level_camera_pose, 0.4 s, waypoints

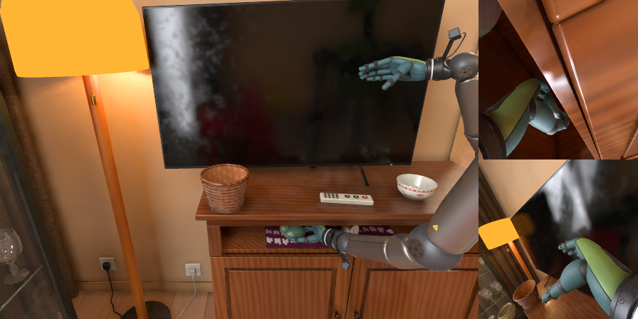R 403 96 878, -91 40 -10, -24 -33 91, 96, tips 15 -12 123, 21 106 124, 4 106 125, -13 107 122, -28 104 102. L 185 659 885, -92 28 27, -27 3 -96, 57, tips 16 -17 124, 21 -90 127, 4 -88 125, -12 -87 122, -27 -85 110. Camera 1303, -1 37 93, 100 3 0
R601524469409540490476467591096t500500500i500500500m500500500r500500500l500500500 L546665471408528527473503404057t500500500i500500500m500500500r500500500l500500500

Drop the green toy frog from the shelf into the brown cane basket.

L545662467407521531468498405042t502464488i499512501m501520497l499496499
